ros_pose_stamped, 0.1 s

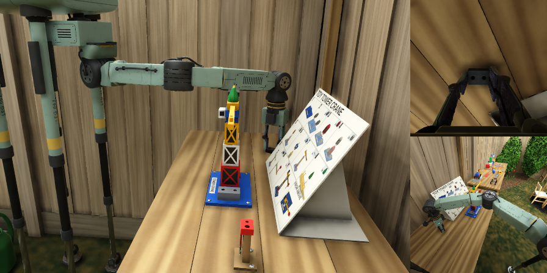R 856 125 762, 0 0 -100, 95 -32 0, 41. Base. Camera 945 -1039 1173, -28 91 -31, 96 29 1
pose: {position: {x: 0.8557, y: 0.1245, z: 0.7616}, orientation: {x: 0.812, y: 0.583, z: -0.001, w: 0.000}}
gripper: {position: 0.0412}
base: {forward: 0.0000, left: 0.0000, turn_left: 0.000}

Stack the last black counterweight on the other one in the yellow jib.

pose: {position: {x: 0.8557, y: 0.1245, z: 0.7818}, orientation: {x: 0.812, y: 0.583, z: -0.001, w: 0.000}}
gripper: {position: 0.0355}
base: {forward: -0.0001, left: -0.0002, turn_left: 0.000}
